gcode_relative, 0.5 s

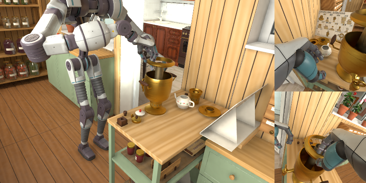R 625 -17 354, 5 25 -97, 66 72 22, 12, tips 21 41 153, 33 74 154, 8 74 154. L 546 198 205, 27 -42 -87, -84 -54 0, 38, tips 21 -29 153, 34 -87 154, 9 -87 154. Base. Camera 1365 -955 708, -59 68 -43, 74 67 5

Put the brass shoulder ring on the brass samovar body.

T1 G91 G1 X-1.2 Y0.4 Z-55.4 A0.4 B-0.3 C-0.5 S0.3
T2 G91 G1 X0.0 Y0.0 Z0.0 A0.0 B0.0 C0.0 S37.9
